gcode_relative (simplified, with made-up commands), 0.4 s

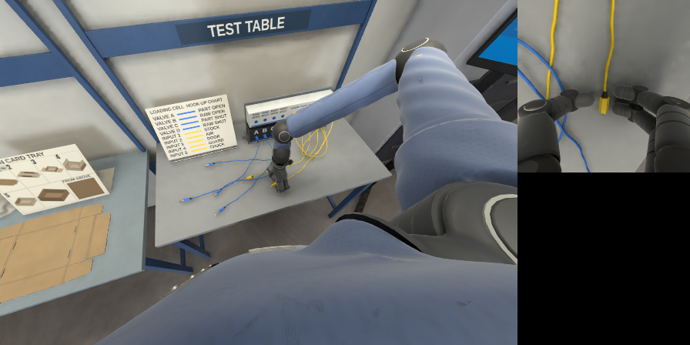R 536 -252 7, 0 0 -100, -98 -22 0, 27, tips 0 -25 158, 15 24 160, -15 24 160. Base. Head -17 57. Camera 123 -28 845, 51 -16 -84, -29 -96 0

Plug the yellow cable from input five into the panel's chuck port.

G91 G1 X-0.7 Y0.8 Z-0.5 A0.5 B-0.1 C-0.5 S16.8
M100 (thumb) 0.0 3.8 0.1
M100 (index) 0.0 -5.6 -0.2
M100 (middle) 0.0 -5.3 0.0
